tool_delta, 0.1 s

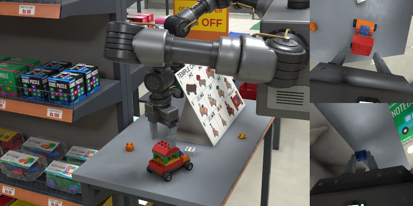R 68 688 1776, 0 100 0, -67 0 75, 31. L 1 661 1307, 3 100 3, 65 0 -76, 74. Base. Camera 788, -1 38 93, 100 4 0

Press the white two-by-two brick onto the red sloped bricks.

R500500500500500500469 L529510493499499518477 B500500500
